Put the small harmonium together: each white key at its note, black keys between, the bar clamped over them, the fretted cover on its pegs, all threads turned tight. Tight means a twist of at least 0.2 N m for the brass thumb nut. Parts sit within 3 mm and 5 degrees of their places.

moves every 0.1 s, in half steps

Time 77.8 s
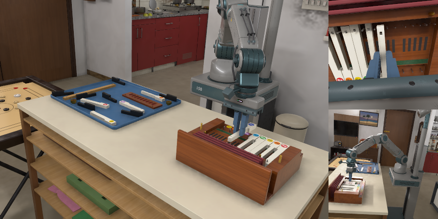C524 R565614466501600500425500566010e563523548

R498510496
R498510499
R500510500
R500510500
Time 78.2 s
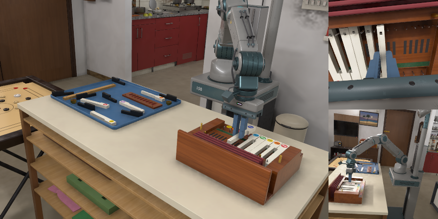C524 R565616465501600500425500566010e563524547

R500512500
R499512502
R499510502
R500510500
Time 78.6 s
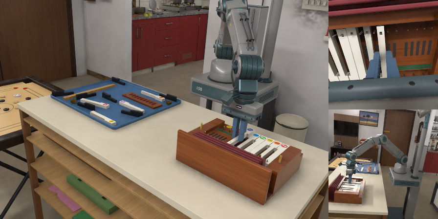C524 R565619466501600500425500566010e562525546

R500512500
R500510500
R500508500
R500506500
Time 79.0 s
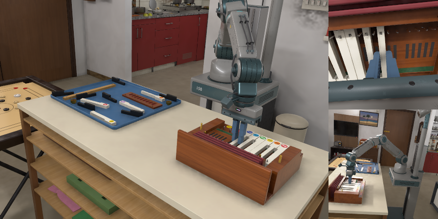C524 R565621465501600500425500566010e562526546

R500506500
hold
R500500500
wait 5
R500500500500500500510
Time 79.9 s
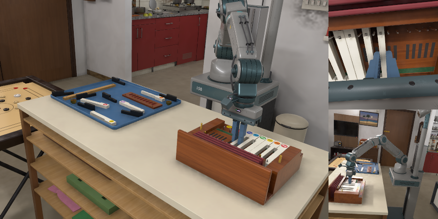C524 R565621465501600500425500566010e562526546

R500500500500500500504
hold
hold
R500496500
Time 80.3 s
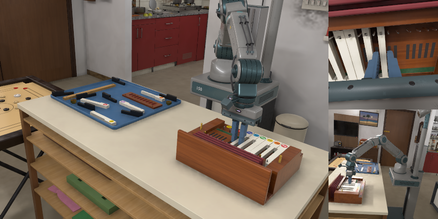C524 R565622465501600501425500566014e562526545

R499484502
R499468502
R497444505500498500500
R485432517500492500504
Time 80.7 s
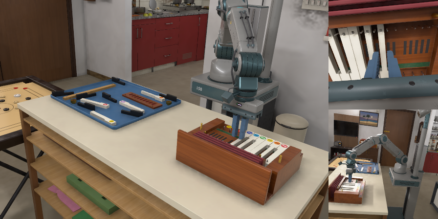C524 R565615466501600501425500566014e563523548

R452450548500480500500
R420480580502468501504
R409496594502460501500
R411498595500458500503
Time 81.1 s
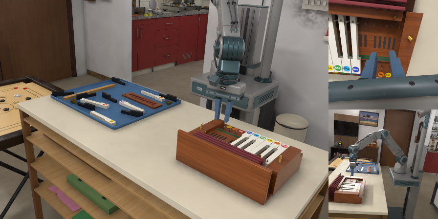C524 R550608480500600500412500548022e555511560

R412498594500460500500
R409500594502460501503
R409504594502460501500
R409506594502460501500
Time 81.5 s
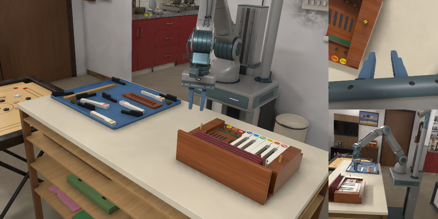C524 R531608500500600500402500519028e545503574

R412512594502460501500
R412518594500460500500
R410522593500458500500e453494558
R410522593502458501500e452500555
